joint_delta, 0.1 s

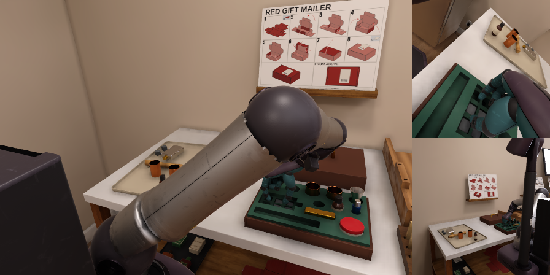R joints 73 49 55 86 -5 78 -112, 444 -197 55, 0 0 -100, 0 100 0, 18, tips 15 24 124, 15 70 126, 6 43 72, -10 40 64, -21 39 59. Torso joints 569. Base. Camera -203 -313 521, 82 42 -39, 42 -90 -7

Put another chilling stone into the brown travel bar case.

R500499501499501502501499t500500500i500499500m500500502r500500502l500500500 B500500500
